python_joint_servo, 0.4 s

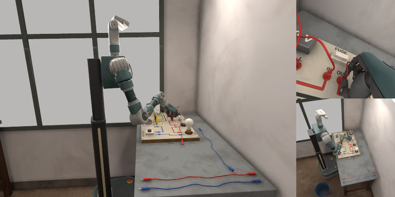R joints 14 13 -43 105 -13 -85 69, 490 -6 850, 7 13 -99, 92 -39 1, 1, tips 18 34 107, 19 56 108, 6 44 63, -10 42 57, -22 42 51. Torso joints 788. Base. Camera -75 -1246 1323, 27 94 -22, 96 -28 -2
arm.servo_j([0.249, 0.218, -0.751, 1.832, -0.223, -1.485, 1.210])
arm.gripper.move(0.001)
arm.move_thumb(0.018, 0.034, 0.107)
arm.move_index(0.019, 0.056, 0.108)
arm.move_middle(0.006, 0.044, 0.063)
arm.move_ring(-0.010, 0.042, 0.057)
arm.move_little(-0.022, 0.042, 0.051)
torso.move(0.788)
base.move(0.000, 0.000, 0.000)

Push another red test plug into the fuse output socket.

arm.servo_j([0.242, 0.220, -0.753, 1.815, -0.224, -1.470, 1.215])
arm.gripper.move(0.000)
arm.move_thumb(0.020, 0.053, 0.094)
arm.move_index(0.022, 0.038, 0.096)
arm.move_middle(0.006, 0.045, 0.062)
arm.move_ring(-0.011, 0.044, 0.055)
arm.move_little(-0.021, 0.042, 0.051)
